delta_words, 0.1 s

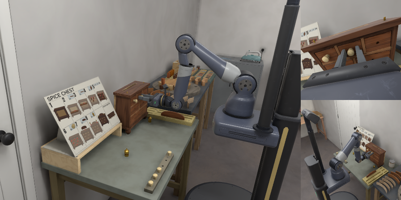R -26 486 1360, -93 0 37, 37 0 93, 31. Base. Camera 685, 2 35 94, 100 -5 0

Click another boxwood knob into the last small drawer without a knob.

R right 11 down 1 near 5
